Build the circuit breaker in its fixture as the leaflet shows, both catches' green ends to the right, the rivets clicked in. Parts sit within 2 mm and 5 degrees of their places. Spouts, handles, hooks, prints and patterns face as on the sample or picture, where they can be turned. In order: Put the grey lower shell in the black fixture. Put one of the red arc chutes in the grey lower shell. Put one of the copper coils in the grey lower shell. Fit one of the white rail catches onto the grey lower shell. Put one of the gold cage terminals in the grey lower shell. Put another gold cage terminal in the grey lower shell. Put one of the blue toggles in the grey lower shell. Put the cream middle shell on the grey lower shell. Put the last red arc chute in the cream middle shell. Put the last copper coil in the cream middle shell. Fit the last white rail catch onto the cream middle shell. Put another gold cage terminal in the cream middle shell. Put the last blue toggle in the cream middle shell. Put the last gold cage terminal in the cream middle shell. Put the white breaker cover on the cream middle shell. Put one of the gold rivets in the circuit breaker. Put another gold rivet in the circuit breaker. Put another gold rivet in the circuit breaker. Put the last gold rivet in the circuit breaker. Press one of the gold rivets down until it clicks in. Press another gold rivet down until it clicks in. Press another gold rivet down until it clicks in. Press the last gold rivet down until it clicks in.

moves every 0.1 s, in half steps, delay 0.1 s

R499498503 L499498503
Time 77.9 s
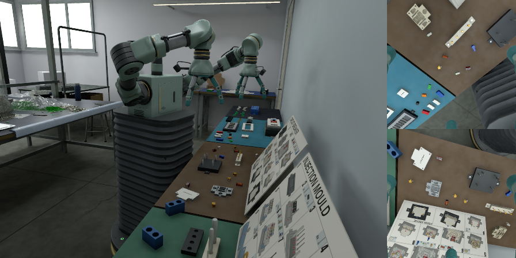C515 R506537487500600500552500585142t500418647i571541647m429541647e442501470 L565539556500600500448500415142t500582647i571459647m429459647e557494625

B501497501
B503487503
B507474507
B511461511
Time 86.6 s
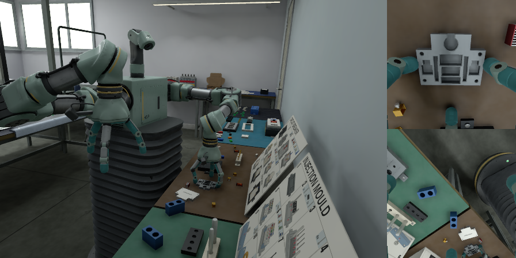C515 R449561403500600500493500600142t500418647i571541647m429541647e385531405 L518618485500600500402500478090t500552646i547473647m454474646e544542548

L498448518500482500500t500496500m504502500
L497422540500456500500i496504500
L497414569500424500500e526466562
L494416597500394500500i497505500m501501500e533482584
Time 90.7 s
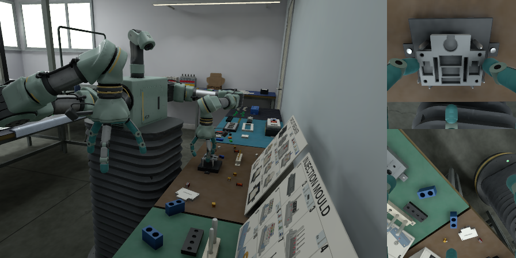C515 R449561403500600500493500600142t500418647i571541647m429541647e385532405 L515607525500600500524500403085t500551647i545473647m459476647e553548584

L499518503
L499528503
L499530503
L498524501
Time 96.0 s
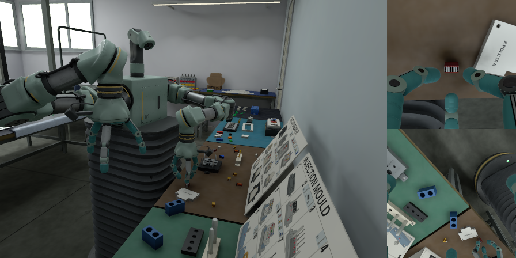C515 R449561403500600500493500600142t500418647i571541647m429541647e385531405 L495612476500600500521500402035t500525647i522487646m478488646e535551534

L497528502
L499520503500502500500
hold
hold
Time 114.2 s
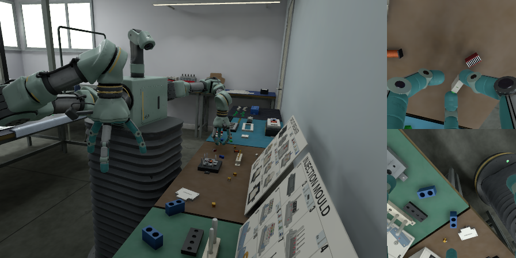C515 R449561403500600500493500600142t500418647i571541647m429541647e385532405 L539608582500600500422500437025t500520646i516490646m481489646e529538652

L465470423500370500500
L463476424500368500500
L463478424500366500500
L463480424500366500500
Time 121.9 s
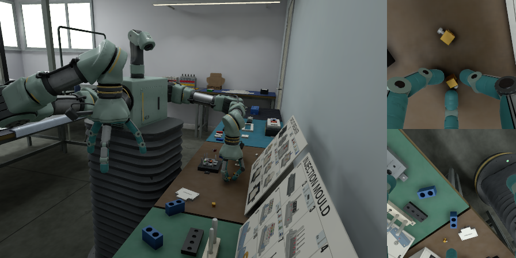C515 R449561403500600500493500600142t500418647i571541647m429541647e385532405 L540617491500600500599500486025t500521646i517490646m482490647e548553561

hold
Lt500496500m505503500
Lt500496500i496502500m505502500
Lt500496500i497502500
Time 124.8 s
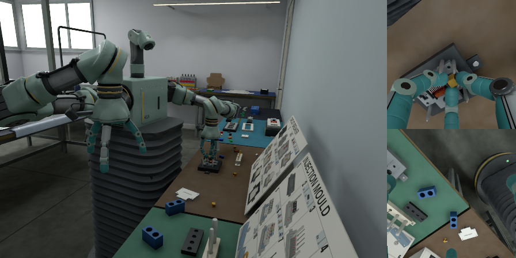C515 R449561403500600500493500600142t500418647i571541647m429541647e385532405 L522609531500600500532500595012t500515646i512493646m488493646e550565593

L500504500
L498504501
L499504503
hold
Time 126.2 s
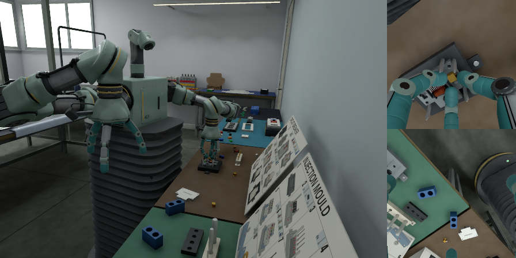C515 R449561403500600500493500600142t500418647i571541647m429541647e385532405 L522608531500600500531500595015t500517646i513493646m487493647e551565593

L521454477500526500500
L543466456500550500500t500501500
L565478432500574500500i501500500
L584492412500594500500
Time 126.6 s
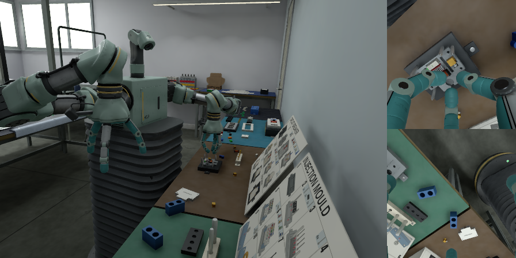C515 R449561403500600500493500600142t500418647i571541647m429541647e385532405 L525601528500600500541500591016t500516646i514492646m486492647e552558590

L595506400500608500500
L595520400497608499500
L586532411497600499500
L566538433497578499500
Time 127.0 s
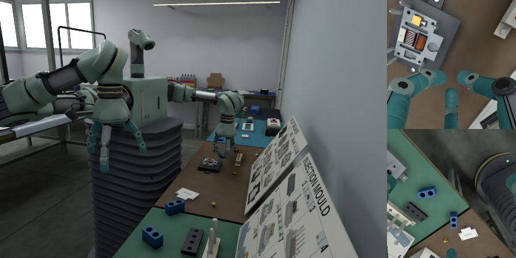C515 R449561403500600500493500600142t500418647i571541647m429541647e385532405 L539601513499600501583500556018t500517646i515492646m486492647e553550581

L542540458499552498500
L522532479499528498500
L507520493
L502508499
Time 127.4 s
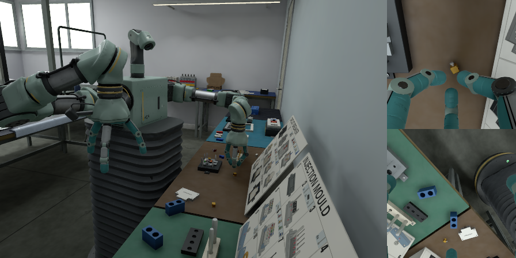C515 R449561403500600500493500600142t500418647i571541647m429541647e385532405 L548607503499600501597500524018t500517646i515492646m486492647e552549573

hold
hold
hold
L499508503t500504500i504498500m496498500
L499520503
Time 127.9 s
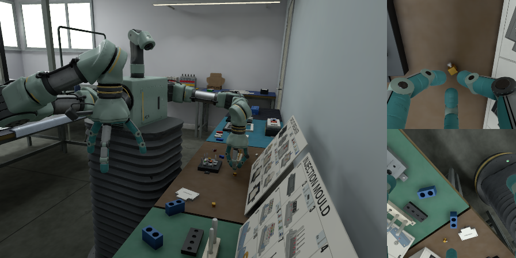C515 R449561403500600500493500600142t500418647i571541647m429541647e385532405 L548609503500600500597500522018t500517646i515492646m486492647e552550573

L499532503
L499536503
L499532503
L499526503
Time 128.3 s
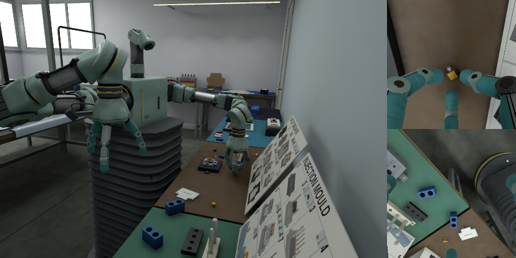C515 R449561403500600500493500600142t500418647i571541647m429541647e385532405 L548613503500600500597500523026t500521646i518490646m482490647e551553573

L499516503
hold
hold
hold
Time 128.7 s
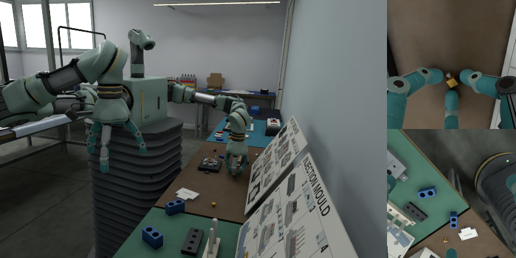C515 R449561403500600500493500600142t500418647i571541647m429541647e385532405 L548617503500600500597500523026t500521646i518490646m482490647e551555573

hold
Lt500496500i496502500m504502500
hold
Lt500496500i496502500m504503500
Lt500496500i496502500m505503500
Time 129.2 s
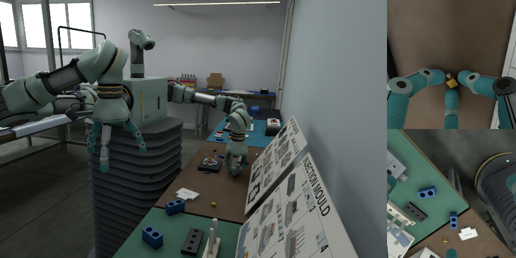C515 R449561403500600500493500600142t500418647i571541647m429541647e385532405 L548617503500600500597500523019t500518646i516491646m485491647e551555573

Lt500496500i496502500
Lt500500501i499500500m501500499
Lt500499500i498501499m502501499
Li497501499m503502499
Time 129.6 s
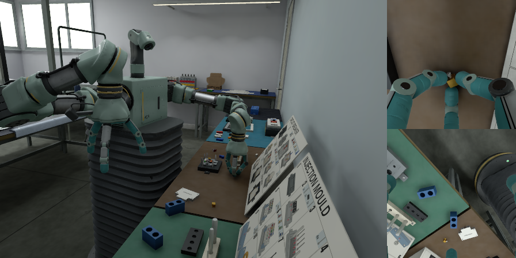C515 R449561403500600500493500600142t500418647i571541647m429541647e385532405 L548617503500600500597500523014t500515647i513493647m488493647e551555573

L498490504t500498499
L498476504499502498500
L492454505499516498500i498501499m502501499
L480434510500536500500
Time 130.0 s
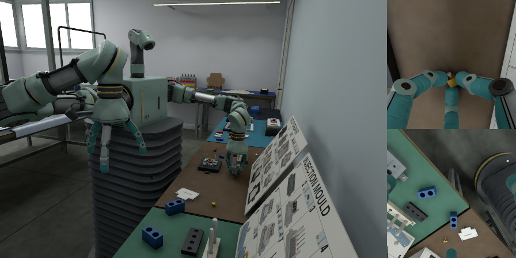C515 R449561403500600500493500600142t500418647i571541647m429541647e385532405 L548615503500600500598500522012t500514646i512493647m489494647e551555573

L464424518500564500500
L451426527500592500500
L442438532500610500500e505450518
Re500496500 L436452534500620500500e504454517
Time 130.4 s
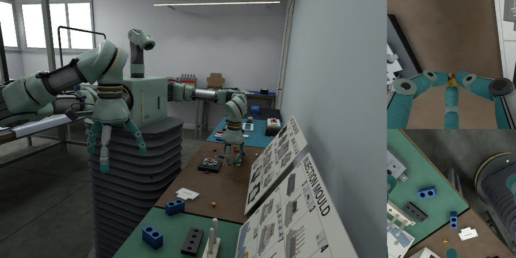C515 R449561403500600500493500600142t500418647i571541647m429541647e385532405 L543604506501600500599499486012t500514646i512493646m489494647e552546575

L433466533501624502500
L435476532501624502500
L436486534501624502500
L436492534500624500500
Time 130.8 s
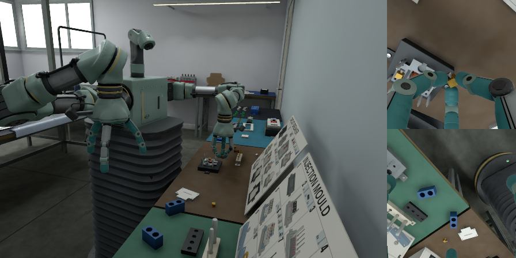C515 R449561403500600500493500600142t500418647i571541647m429541647e385531405 L532599510500600500568500427012t500514646i512493646m489494647e553539577

L435504535500624500500
L436512534500620500500
L445526529501604502500
L459536522499578503500
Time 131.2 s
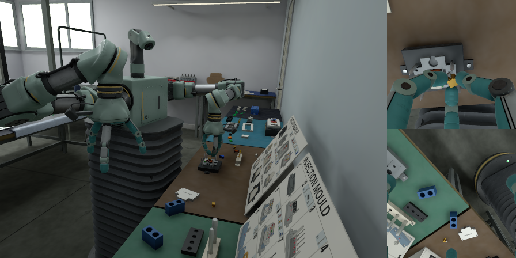C515 R449561403500600500493500600142t500418647i571541647m429541647e385531405 L522600516501600500508500400012t500514646i512493646m489494647e553534578

L474544515499550503500
L487546509
L494538506
hold
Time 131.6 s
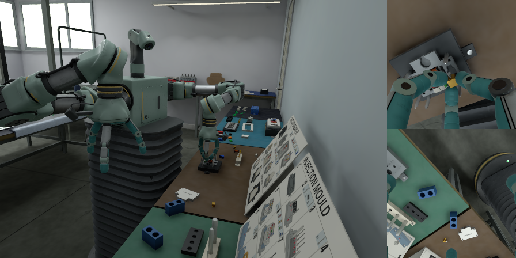C515 R449561403500600500493500600142t500418647i571541647m429541647e385531405 L518607518499600500479500402012t500514646i512493646m489494647e553536578

hold
hold
hold
L498500504500496500500
L498502504500494500500
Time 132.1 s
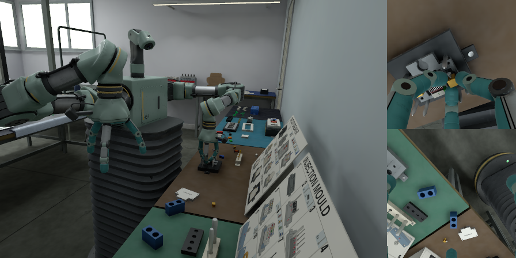C515 R449561403500600500493500600142t500418647i571541647m429541647e385531405 L518609518499600500479500402012t500514646i512493646m489494647e553538578

L498504504500494500500t500499500i499502499m503500499
L499504503
L499504503499498498500
L498504501i498501499m502501499
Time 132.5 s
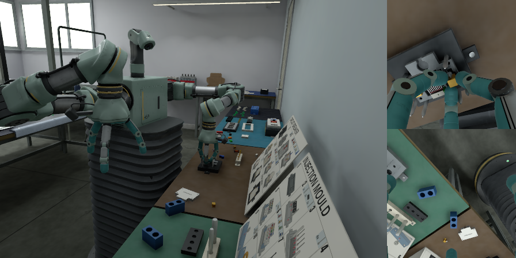C515 R449561403500600500493500600142t500418647i571541647m429541647e385531405 L518610518499600500481500402012t500515647i513494646m489493647e553539578

hold
Li497501499m502502499
hold
hold
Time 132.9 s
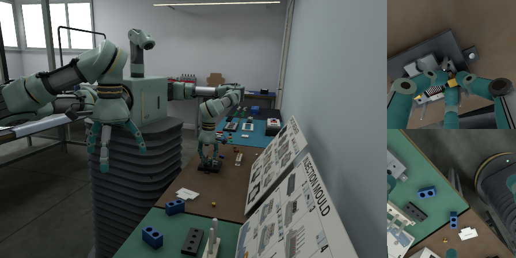C515 R449561403500600500493500600142t500418647i571541647m429541647e385531405 L518611518500600500482500402012t500515647i513494646m489494646e553540577

Lt500499500i499500500m501500500
Lt500499500i501500500m500499500
L499498503t500502500i502499500m499499500
Lt500503500m498499500
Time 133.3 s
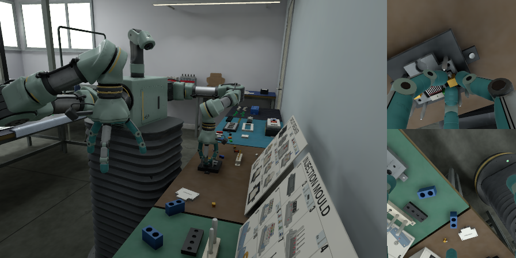C515 R449561403500600500493500600142t500418647i571541647m429541647e385531405 L518611518500600500482500402013t500515647i514493647m489493647e553540577

hold
Lt500501500m497499500
L499488503i500499500m498499500
L499472503
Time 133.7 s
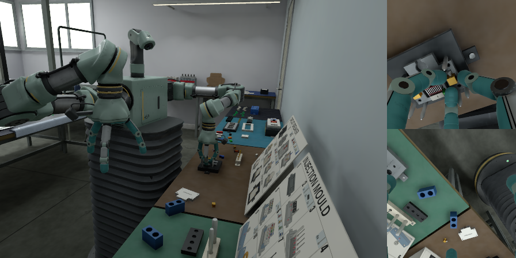C515 R449561403500600500493500600142t500418647i571541647m429541647e385531405 L518611518500600500482500402017t500517647i515493646m487492647e553540577

L502456506
L502444511
L514446533500498500500
L533456569
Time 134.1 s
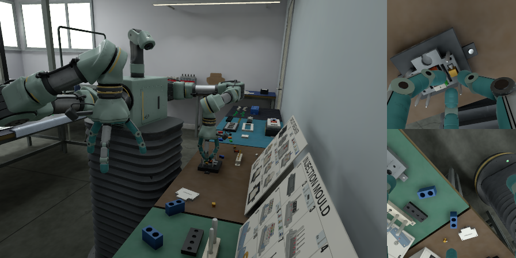C515 R449561403500600500493500600142t500418647i571541647m429541647e385531405 L518604518500600500482500402018t500517647i514492647m486492647e553536578

L553472608500496500500
L568490639500496500500
L574510652500494500500
L573530653500494500500
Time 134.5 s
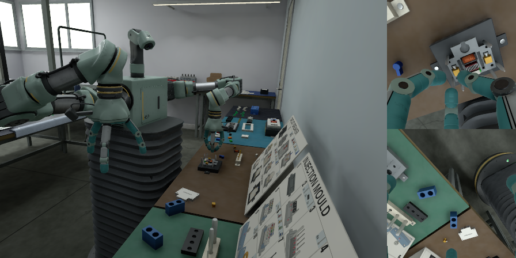C515 R449561403500600500493500600142t500418647i571541647m429541647e385531405 L527600535500600499484499401018t500517647i514492647m486492647e553532596

L562544629
L542550592
L522542552503498501500
L510526522
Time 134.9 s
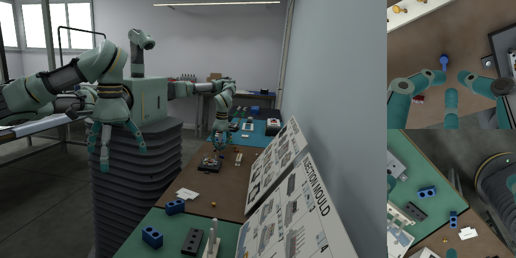C515 R449561403500600500493500600142t500418647i571541647m429541647e385531405 L536607554500600499486499401018t500517647i514492647m486492647e547535622

hold
hold
hold
hold
L499508503499498498500t500501500i501499500m499499500
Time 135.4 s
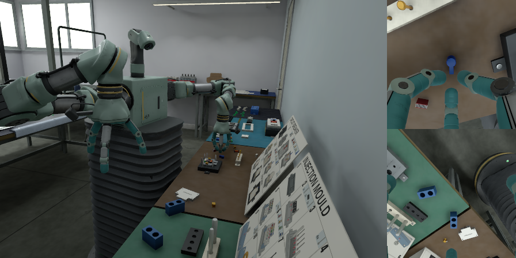C515 R449561403500600500493500600142t500418647i571541647m429541647e385531405 L537609556500600500487500401018t500517647i514492647m486492647e547537624

L499520503
L498530501
L498532501500498500500
L498530501
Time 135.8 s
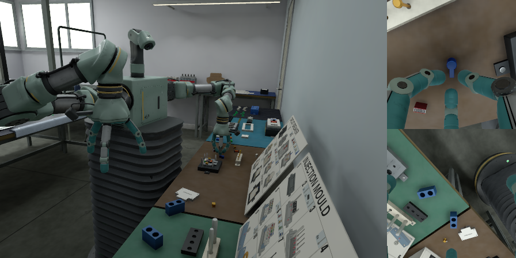C515 R449561403500600500493500600142t500418647i571541647m429541647e385531405 L537613556500600500488500401020t500518647i515491647m485491647e547538624

L499526503
hold
hold
hold
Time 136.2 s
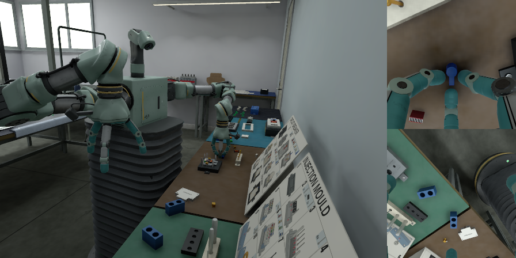C515 R449561403500600500493500600142t500418647i571541647m429541647e385531405 L537617556500600500488500401020t500518647i515491647m485491647e547541623

hold
L498498501t500495500i496502500m504503500
Lt500494500
Lt500494500i496503500m505503500
Lt500494500i496503500m505503500
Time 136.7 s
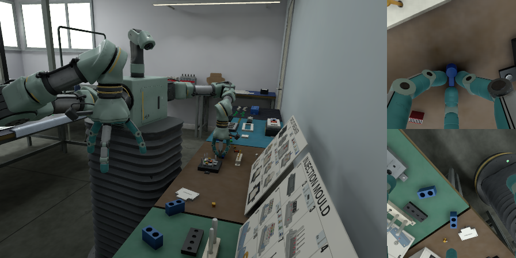C515 R449561403500600500493500600142t500418647i571541647m429541647e385531405 L537617556500600500488500401013t500514647i513493647m488493647e547541623

Lt500494500i496503500m505503500
Lt500494500i495503500m505503500
Lt500497498i497502498m503502498
Lt500495496i494503496m505503496
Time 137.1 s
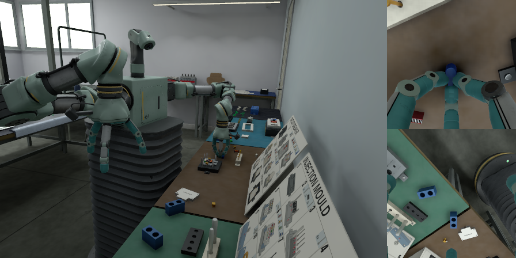C515 R449561403500600500493500600142t500418647i571541647m429541647e385531405 L537617556500600500488500401006t500510648i510494648m491495648e547541623

L499498503
L499484503t500495498i495503497
L497466499500506500500
L498446489500528500500
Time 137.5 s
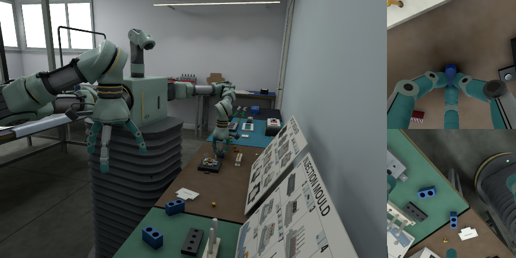C515 R449561403500600500493500600142t500418647i571541647m429541647e385531405 L537616556500600500488500401005t500510647i510493647m491495646e547541623

L495434477500556500500
L493432464500586500500
L491440456498606501500
L491452449498618501500
